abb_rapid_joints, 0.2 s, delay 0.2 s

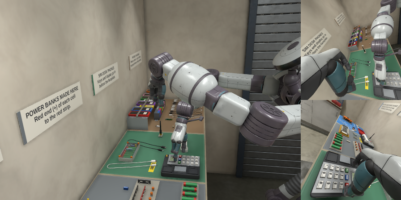R joints 123 22 -102 97 87 -42 8, 705 164 73, 1 0 -100, 35 94 0, 54, tips 22 7 153, 21 109 155, 8 54 93. L joints 133 50 -81 82 112 -78 -25, 799 248 383, 0 0 -100, -50 87 0, 10, tips 24 -37 133, 26 -80 136, 9 -55 93. Torso joints 416. Base. Camera 599 1331 773, 20 -93 -31, -98 -20 -4
T_ROB_R: MoveAbsJ [122.5,22.2,-101.8,97.4,86.6,-42.4,8.0], vmax, fine, tool0;
T_ROB_R: g_MoveTo 54.0;
T_ROB_R: Set_thumb [21.5,7.0,153.5];
T_ROB_R: Set_index [21.2,108.8,154.6];
T_ROB_R: Set_middle [8.0,53.9,93.0];
T_ROB_L: MoveAbsJ [133.0,50.2,-80.7,82.0,112.3,-77.5,-25.1], vmax, fine, tool0;
T_ROB_L: g_MoveTo 10.0;
T_ROB_L: Set_thumb [23.8,-36.7,133.3];
T_ROB_L: Set_index [25.9,-79.7,135.6];
T_ROB_L: Set_middle [8.7,-54.7,92.5];
Set_torso [415.5];
Set_base [0.0,0.0,0.0];

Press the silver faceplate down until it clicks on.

T_ROB_R: MoveAbsJ [118.2,21.8,-96.5,92.5,103.6,-47.8,-23.7], vmax, fine, tool0;
T_ROB_R: Set_thumb [21.4,7.1,153.5];
T_ROB_R: Set_index [21.2,108.7,154.7];
T_ROB_R: Set_middle [8.0,53.9,93.2];
T_ROB_L: MoveAbsJ [133.3,50.2,-80.6,82.0,112.4,-77.7,-25.0], vmax, fine, tool0;
T_ROB_L: Set_thumb [23.9,-36.8,133.3];
T_ROB_L: Set_index [25.6,-79.6,135.4];
T_ROB_L: Set_middle [8.7,-54.5,92.4];
Set_torso [413.7];
Set_base [0.1,0.1,0.0];
